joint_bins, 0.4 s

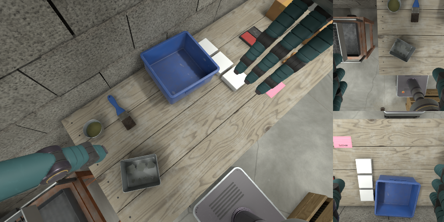R joints -4 30 5 85 -24 70 -73, 726 -200 442, 0 0 -100, 0 100 0, 202, tips 0 -119 232, 37 116 235, 0 116 235, -37 116 235. L joints 1 37 -13 58 -12 82 80, 791 418 487, 0 0 -100, 0 -100 0, 202, tips 0 120 232, 37 -117 234, 0 -117 234, -37 -117 234. Torso joints 233. Camera 703 214 766, 24 -21 -95, -62 -78 2

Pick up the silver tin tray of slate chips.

127 130 128 128 131 127 133 240 128 137 128 128 119 128 128 119 128 128 119 128 128 128 128 128 128 128 128 255 128 128 128 128 128 128 128 128 128 128 128 128 128
